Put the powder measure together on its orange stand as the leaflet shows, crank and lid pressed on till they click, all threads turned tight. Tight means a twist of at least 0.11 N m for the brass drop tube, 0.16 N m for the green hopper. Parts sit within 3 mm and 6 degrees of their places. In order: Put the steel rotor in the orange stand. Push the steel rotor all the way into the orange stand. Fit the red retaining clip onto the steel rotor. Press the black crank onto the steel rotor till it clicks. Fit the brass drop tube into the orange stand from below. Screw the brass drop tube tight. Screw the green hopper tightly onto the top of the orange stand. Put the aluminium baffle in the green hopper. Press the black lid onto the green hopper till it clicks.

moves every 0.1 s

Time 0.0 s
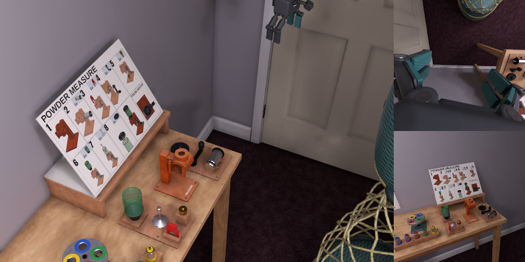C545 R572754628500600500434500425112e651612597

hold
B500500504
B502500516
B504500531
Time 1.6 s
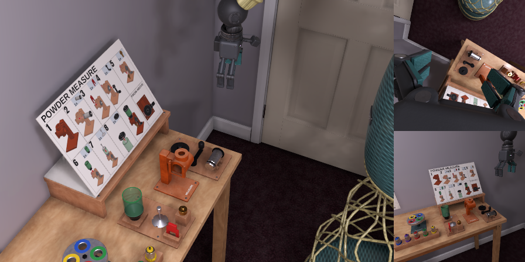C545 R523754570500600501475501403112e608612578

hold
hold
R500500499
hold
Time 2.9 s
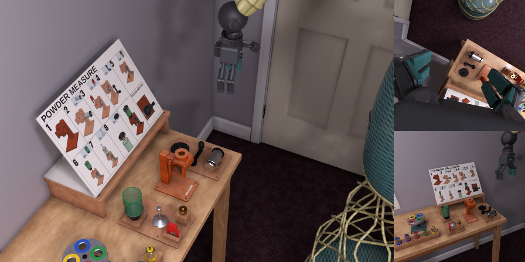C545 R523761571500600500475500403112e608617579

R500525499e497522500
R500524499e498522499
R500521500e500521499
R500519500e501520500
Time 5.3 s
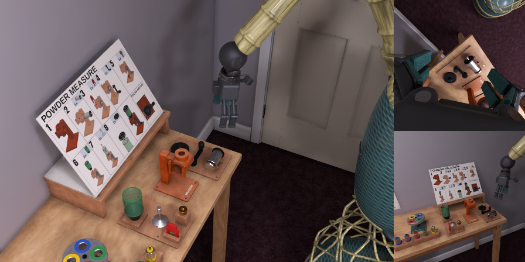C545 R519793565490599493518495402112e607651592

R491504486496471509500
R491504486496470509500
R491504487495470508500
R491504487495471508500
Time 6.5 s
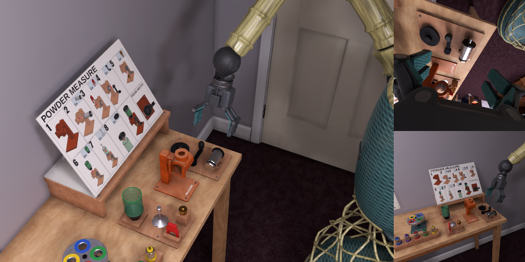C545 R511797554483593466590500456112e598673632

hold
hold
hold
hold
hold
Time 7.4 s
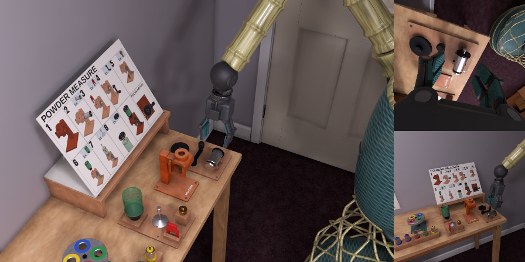C545 R514808553494599488590500456063e591670615

R508535500516500492478
R505533501510500495500
R502528500
R501521500
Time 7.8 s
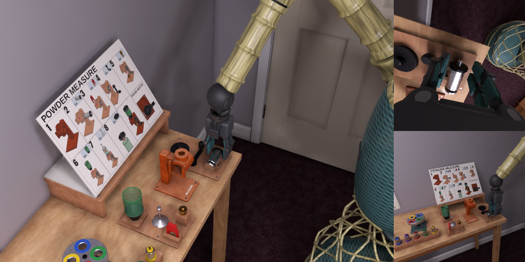C545 R516821553501600500590499456052e581672597

R500512500
hold
R500500499
hold
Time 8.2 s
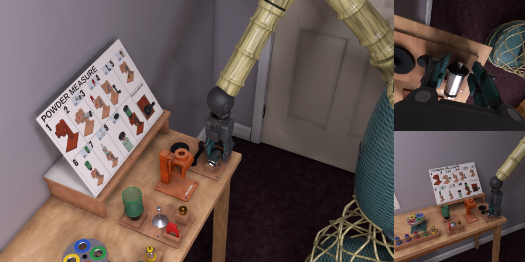C545 R516823553501600500590500456052e579673596

hold
hold
R500500500500500500468
hold
hold
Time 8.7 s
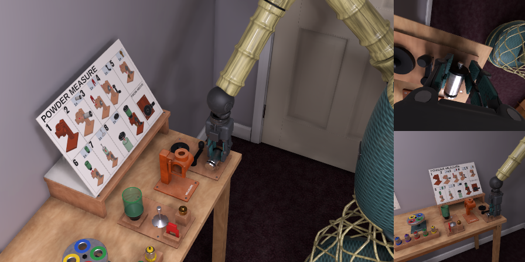C545 R515823554500600500590500456034e579673596

hold
hold
hold
R501492499
R501478499
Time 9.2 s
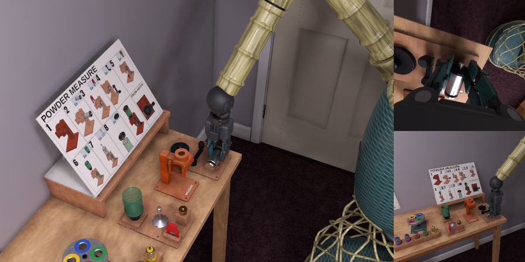C545 R516822553501600501590500456034e579672596

R496464498
R490456496
R478457492
R465465486
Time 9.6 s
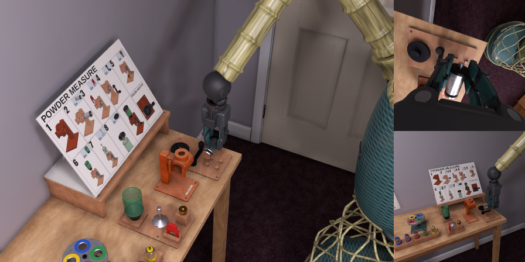C545 R511805551501600501590500456034e586667599

R463476484
R472487485
R484495490
R493497495e496504500
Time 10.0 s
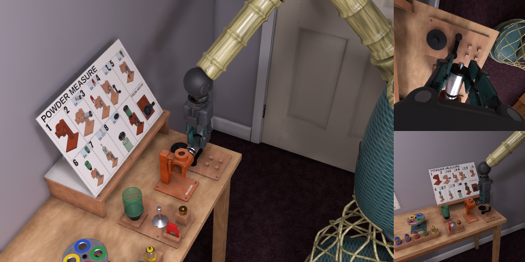C545 R498799545501600501590499456034e581670595

R498498498e499502503
hold
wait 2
R500498500
R500498500499500501500
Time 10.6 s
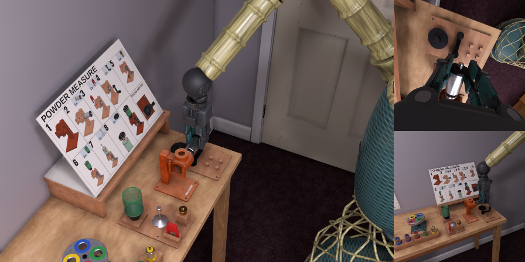C545 R498799545501600501590499456034e581671595

hold
hold
R500498499
R499499497
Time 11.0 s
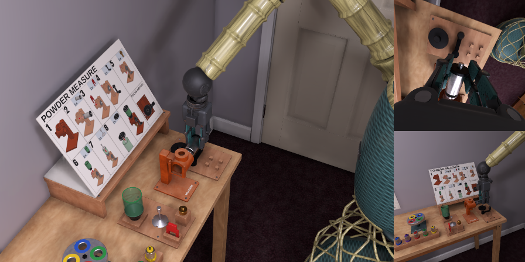C545 R498799545500600500590500456034e581671595

R499499496
R498499495500500500500
R498498495
R498498495
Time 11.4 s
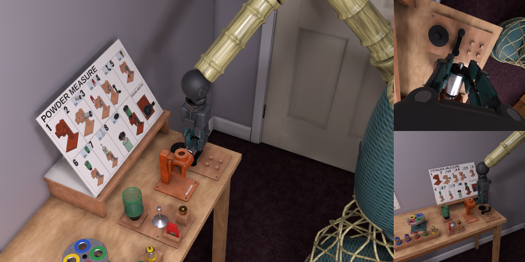C545 R497799543501600501590500456034e580671594

R498498495
R498498495
R498499493
R497500492
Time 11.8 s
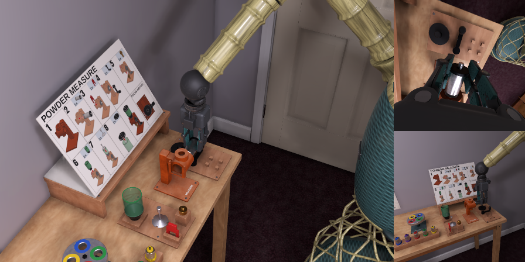C545 R496799541500600500590500456034e579672592

R497500493
hold
hold
R497498493
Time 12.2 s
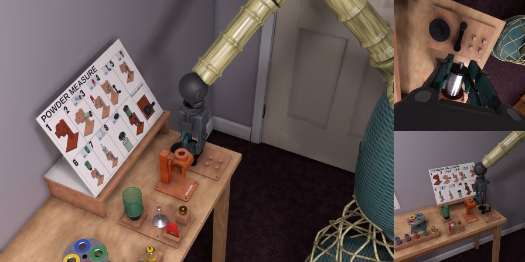C545 R495799540500600500590500456034e578672591

R494498487
R493499484
R494500486500500500517
R497500492
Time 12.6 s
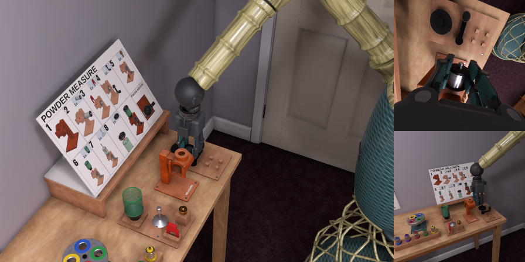C545 R492799534501600501590500456037e576674587

R499501497
hold
R501500501
R505499508
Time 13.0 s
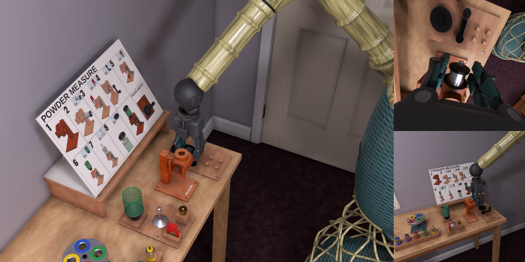C545 R492799533501600501590500456051e575674586

R508499514
R508499515
R506498513
R503499507
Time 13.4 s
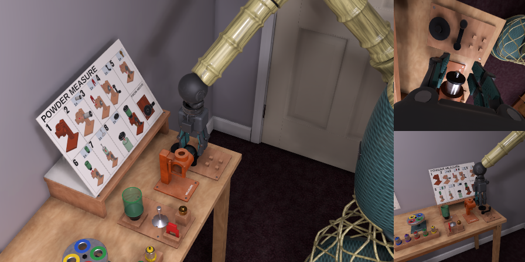C545 R495799539500600500590500456051e578672591

hold
hold
R500500499500501500475
hold
